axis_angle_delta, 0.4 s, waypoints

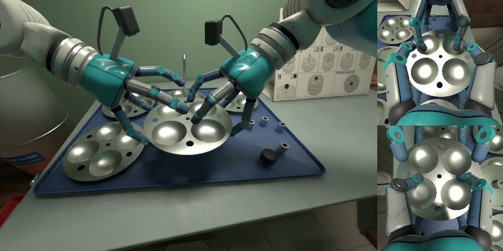R 361 -69 101, 0 59 -81, 70 -57 -42, 85, tips 0 -49 123, 49 0 123, 0 49 123, -49 0 122. L 361 13 116, -1 -79 -61, -72 -42 56, 114, tips 0 64 123, 64 0 123, 0 -63 123, -64 0 123. Base. Head -6 42. Camera 160 -9 257, 74 -8 -67, -10 -99 0

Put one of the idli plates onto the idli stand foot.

right position: 0.4 0.1 7.0; rotation: 0.09 -0.99 -0.05 0.1; gripper: 8.5; thumb: 0.0 0.0 0.0; index: 0.1 0.0 0.0; middle: 0.0 0.0 0.0; ring: 0.0 0.0 0.1
left position: 0.4 0.0 6.8; rotation: -0.25 -0.97 -0.02 0.1; gripper: 11.4; thumb: 0.0 0.0 0.0; index: 0.0 0.0 0.0; middle: 0.0 0.0 0.1; ring: 0.0 0.0 0.0
base: 0.0 0.0 0.0
